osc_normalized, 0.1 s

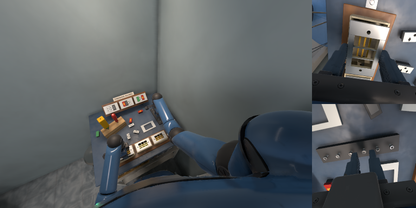R 601 -178 58, 0 0 -100, -98 -22 0, 22. L 352 131 74, 0 0 -100, 99 17 0, 62. Base. Camera 103 -22 851, 60 -18 -78, -28 -96 0

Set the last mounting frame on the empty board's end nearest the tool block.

[0.000, 0.000, 0.000, 0.000, 0.000, 0.000, 0.54, 0.000, 0.000, -0.011, 0.000, 0.000, 0.000, -0.12, 0.000, 0.000, 0.000]
